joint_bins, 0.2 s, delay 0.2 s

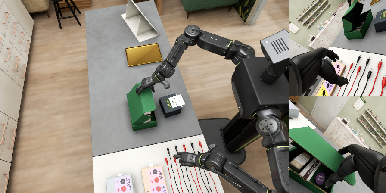R joints 94 37 -94 98 54 -62 62, 620 -99 197, 14 2 -99, 98 16 14, 81, tips 13 -10 103, 20 90 104, 6 90 105, -8 34 55, -18 33 50. L joints 40 89 -41 132 69 -51 29, 441 292 171, 8 -3 -100, -94 34 -9, 60, tips 12 -3 104, 20 -76 105, 5 -75 105, -8 -34 56, -18 -33 50. Torso joints 690. Base. Camera 604 489 1156, 2 -50 -86, -100 3 -4

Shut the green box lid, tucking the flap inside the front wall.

130 124 129 120 151 117 115 255 128 128 128 129 128 128 127 128 128 128 128 128 128 128 128 128 128 128 128 128 128 128 190 128 128 128 128 128 128 128 128 128 128 128 128 128 128 128 128 128 128 128
